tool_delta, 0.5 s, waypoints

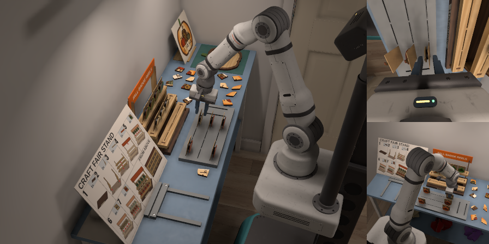R 69 1142 1399, -8 100 3, -96 -8 27, 26. Camera 2010, 0 65 76, 100 1 0

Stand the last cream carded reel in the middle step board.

R500500509501500500474
